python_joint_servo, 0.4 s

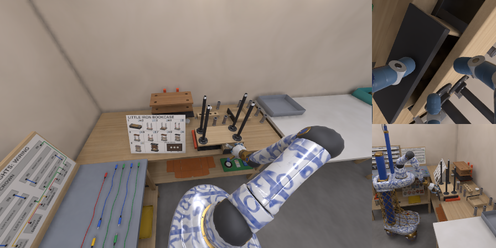R joints 65 54 22 125 -42 -35 -14, 494 -242 844, 76 0 -65, 65 -1 76, 50, tips 0 -33 147, 29 17 146, -29 16 147. Torso joints 583. Base. Head -6 46. Camera 20 143 1609, 69 -7 -72, -10 -100 0
arm.servo_j([1.137, 0.941, 0.378, 2.186, -0.728, -0.608, -0.243])
arm.gripper.move(0.050)
arm.move_thumb(0.000, -0.033, 0.147)
arm.move_index(0.029, 0.017, 0.146)
arm.move_middle(-0.029, 0.016, 0.147)
torso.move(0.583)
base.move(0.000, 0.000, 0.000)
head.move(-0.100, 0.798)

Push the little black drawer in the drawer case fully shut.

arm.servo_j([1.128, 1.010, 0.397, 2.125, -0.742, -0.686, -0.255])
arm.move_middle(-0.029, 0.017, 0.146)
